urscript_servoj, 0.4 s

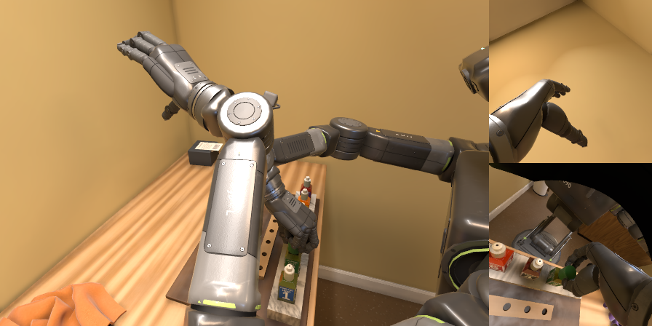R joints 107 -17 -85 58 129 -108 -105, 365 149 137, 1 0 -100, -99 -15 -1, 22, tips 15 28 124, 24 66 125, 6 65 125, -10 40 63, -21 39 57. L joints 103 58 -55 113 20 -57 60, 604 275 487, 94 0 -34, -34 0 -94, 96, tips 15 12 123, 21 -106 124, 4 -106 125, -13 -107 122, -28 -104 102. Torso joints 173. Camera 199 527 574, 55 -68 -49, -78 -62 -2
servoj([1.8734, -0.2897, -1.4874, 1.0183, 2.2560, -1.8861, -1.8404]) # right
rq_move(196) # right
set_thumb([0.015, 0.028, 0.124]) # right
set_index([0.024, 0.066, 0.125]) # right
set_middle([0.006, 0.065, 0.125]) # right
set_ring([-0.010, 0.040, 0.063]) # right
set_little([-0.021, 0.039, 0.057]) # right
servoj([1.8025, 1.0196, -0.9527, 1.9721, 0.3422, -0.9865, 1.0516]) # left
rq_move(0) # left
set_thumb([0.015, 0.012, 0.123]) # left
set_index([0.021, -0.106, 0.124]) # left
set_middle([0.004, -0.106, 0.125]) # left
set_ring([-0.013, -0.107, 0.122]) # left
set_little([-0.028, -0.104, 0.102]) # left
set_torso([0.173])

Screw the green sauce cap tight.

servoj([1.7827, -0.1809, -1.3728, 1.1632, 2.1657, -1.7391, -1.4825]) # right
rq_move(236) # right
set_thumb([0.016, 0.044, 0.120]) # right
set_index([0.023, 0.058, 0.123]) # right
set_middle([0.006, 0.057, 0.123]) # right
set_ring([-0.010, 0.041, 0.058]) # right
set_little([-0.020, 0.040, 0.054]) # right
servoj([1.7995, 1.0182, -0.9540, 1.9726, 0.3383, -0.9869, 1.0537]) # left
set_torso([0.174])
